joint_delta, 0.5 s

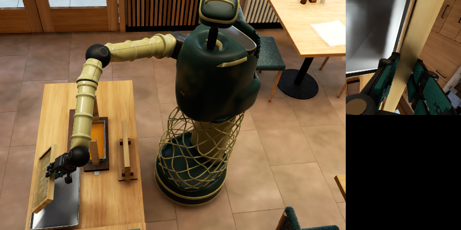R joints 110 3 56 67 84 82 6, 969 17 232, 42 -47 -78, 69 -40 61, 25. Torso joints 646. Base. Camera 1121 913 1622, -44 -47 -77, -78 62 7

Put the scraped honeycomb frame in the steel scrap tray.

R456473467481447469549475 B500500500
